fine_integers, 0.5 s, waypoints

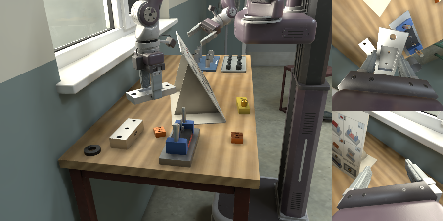R 349 -223 201, 68 59 -44, 73 -62 30, 94. L 371 460 171, 0 0 -100, -72 69 0, 58. Base. Camera 104 1225 471, 26 -87 -41, -96 -26 -6
34868,-22252,20074,-21703,-12573,-15376,9400,37106,46026,17107,-12292,28895,-63,5774,0,0,0

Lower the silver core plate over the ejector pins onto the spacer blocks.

34845,-22248,20081,-21698,-12576,-15396,9400,30604,49014,15579,-20125,24095,4,4756,-23,19,1
